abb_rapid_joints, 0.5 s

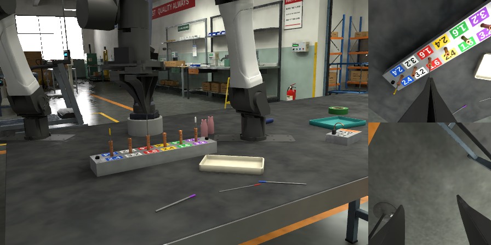R joints 1 22 78 79 92 3, 393 -297 123, 3 -4 -100, 3 100 -4, 75. L joints 44 11 94 73 91 34, 258 78 113, 5 -1 -100, 17 99 0, 0. Camera 868 246 208, -97 -15 -20, -14 99 -3
T_ROB_R: MoveAbsJ [1.4,21.8,77.8,78.7,92.4,3.1], vmax, fine, tool0;
T_ROB_R: g_MoveTo 75.0;
T_ROB_L: MoveAbsJ [44.3,11.0,93.9,72.7,91.4,34.5], vmax, fine, tool0;
T_ROB_L: g_MoveTo 0.5;

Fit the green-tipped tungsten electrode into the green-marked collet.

T_ROB_L: MoveAbsJ [44.3,9.7,92.5,74.9,91.4,34.4], vmax, fine, tool0;
T_ROB_L: g_MoveTo 0.0;
